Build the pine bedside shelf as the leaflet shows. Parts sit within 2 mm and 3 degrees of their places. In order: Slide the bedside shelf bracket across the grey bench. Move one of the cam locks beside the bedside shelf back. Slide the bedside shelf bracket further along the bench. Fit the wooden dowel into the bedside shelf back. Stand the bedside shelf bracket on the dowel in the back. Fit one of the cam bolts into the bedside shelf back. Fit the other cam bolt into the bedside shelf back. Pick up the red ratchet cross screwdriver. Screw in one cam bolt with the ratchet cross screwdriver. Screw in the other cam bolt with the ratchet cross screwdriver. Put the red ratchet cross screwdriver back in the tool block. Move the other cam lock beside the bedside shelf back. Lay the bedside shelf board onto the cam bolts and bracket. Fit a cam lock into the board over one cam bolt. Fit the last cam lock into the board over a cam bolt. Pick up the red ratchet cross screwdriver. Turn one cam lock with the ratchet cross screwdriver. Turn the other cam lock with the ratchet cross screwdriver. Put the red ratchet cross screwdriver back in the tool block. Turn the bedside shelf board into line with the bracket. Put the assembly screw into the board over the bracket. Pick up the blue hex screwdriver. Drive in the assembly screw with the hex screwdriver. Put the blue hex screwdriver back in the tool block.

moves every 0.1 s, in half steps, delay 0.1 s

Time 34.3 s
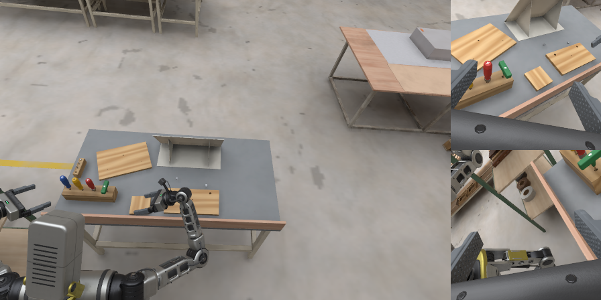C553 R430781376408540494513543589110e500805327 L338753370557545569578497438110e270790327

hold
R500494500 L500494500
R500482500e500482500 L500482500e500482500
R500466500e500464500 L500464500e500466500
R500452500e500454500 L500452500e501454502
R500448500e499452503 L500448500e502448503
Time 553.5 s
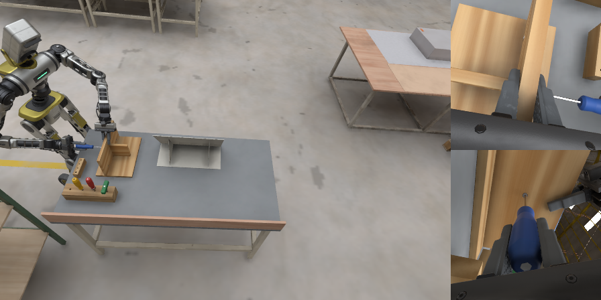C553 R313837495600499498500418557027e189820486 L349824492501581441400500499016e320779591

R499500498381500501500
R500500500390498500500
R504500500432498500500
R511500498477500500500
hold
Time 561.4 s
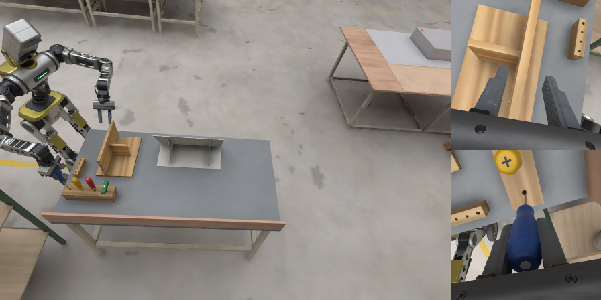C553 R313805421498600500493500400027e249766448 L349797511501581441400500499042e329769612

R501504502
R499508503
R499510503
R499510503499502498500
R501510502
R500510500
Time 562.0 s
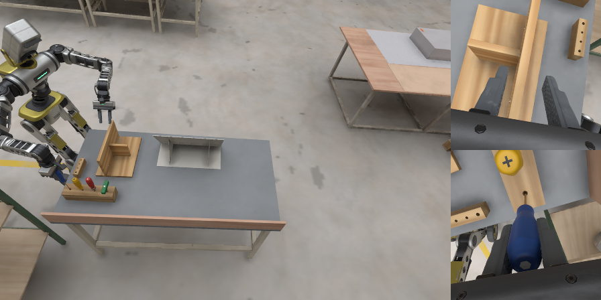C553 R313807422498600500493500400027e248767448 L349797511501581441400500499042e329769612

R500510500
R500508500
R500508500
R500510500
R500510500
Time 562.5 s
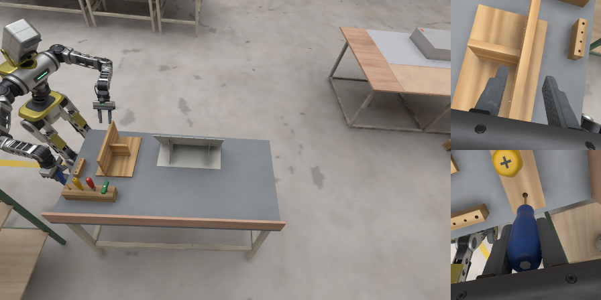C553 R313810422498600500493500400027e248768448 L349797511501581441400500499042e329769612

R500510500
R501510502
R501508502
R500504500
hold
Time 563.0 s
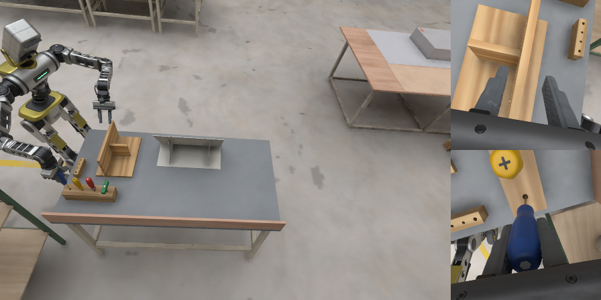C553 R313813422498600500493500400027e248769448 L349797511501581441400500499042e329769612

hold
R500522500
R500544500
R500554500
R500546500
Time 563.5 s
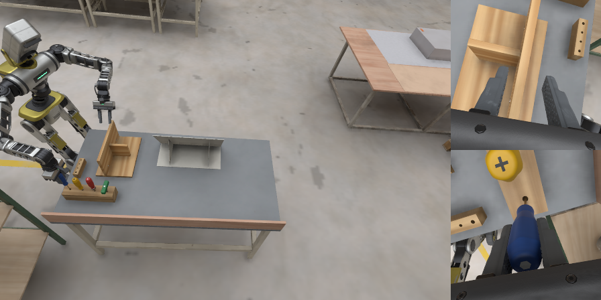C553 R313818422498600500493500400027e247771448 L349797511501581441400500499042e329769612

R500528500
R500510500500500500525
hold
hold
hold
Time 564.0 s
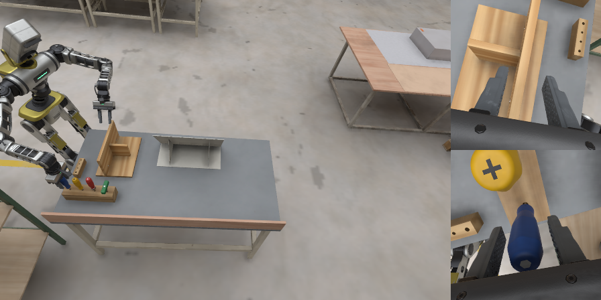C553 R313824422498600500493500400052e247773448 L349797511501581441400500499042e329769612

hold
hold
R500478500
R500456500
R502434499
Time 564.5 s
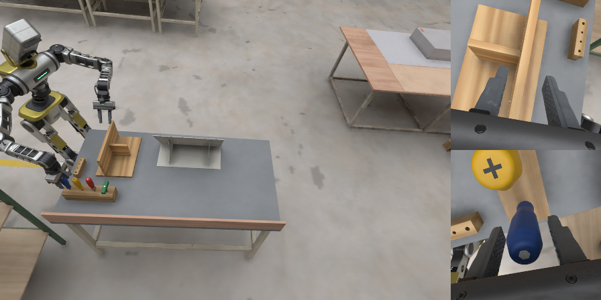C553 R313823422498600500493500400052e247772448 L349797511501581441400500499042e329769612

R503422501
R501414502
R500416500
R500432500
R500452500
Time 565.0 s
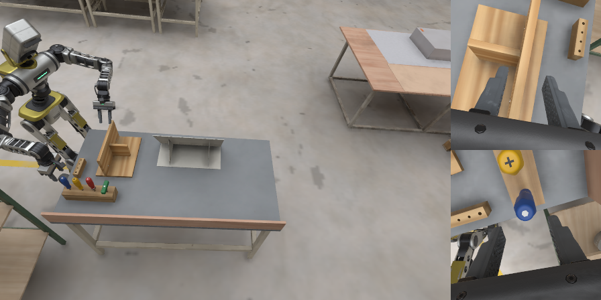C553 R314802422498600500493500400052e249764448 L349797511501581441400500499042e329769612

R500476500
hold
R502500499
hold
R500500500
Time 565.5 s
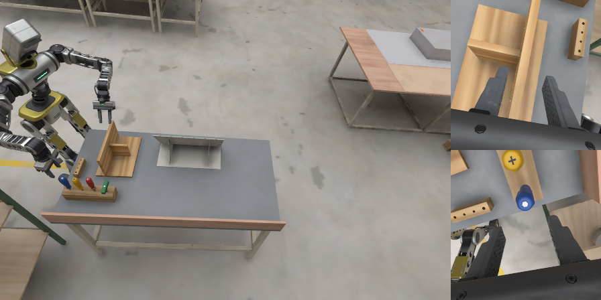C553 R314795422498600500493500400052e251761448 L349797511501581441400500499042e329769612

hold
hold
hold
hold
hold
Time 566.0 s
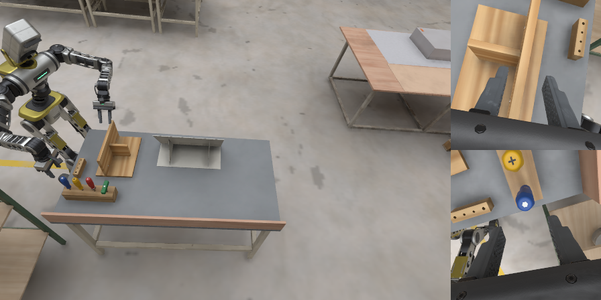C553 R314795422498600500493500400052e251761448 L349797511501581441400500499042e329769612

hold
hold
hold
hold
hold
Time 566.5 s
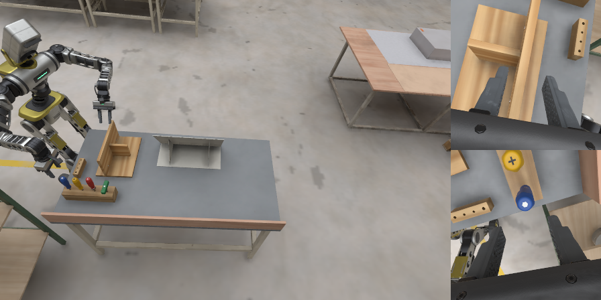C553 R314795422498600500493500400052e251762448 L349797511501581441400500499042e329769612

done
